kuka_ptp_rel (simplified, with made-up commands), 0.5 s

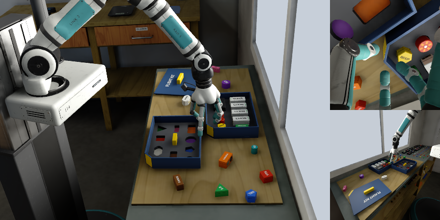R joints -32 44 101 -1 30 14, 539 294 894, 8 4 -100, 94 32 9, 40, tips 0 -28 147, 105 -34 136, 16 23 146, -17 23 146, -104 -34 137. Torso joints 761. Base. Camera 927 -915 1708, -37 78 -52, 92 38 -8

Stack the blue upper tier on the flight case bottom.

PTP_REL {A1 2.86, A2 -7.26, A3 16.72, A4 0.66, A5 -5.67, A6 -2.38}
GRIP(40.3)
SET_index({index_x 3.8, index_y -1.0, index_z -3.9})
SET_little({little_x -4.3, little_y -1.4, little_z -2.9})
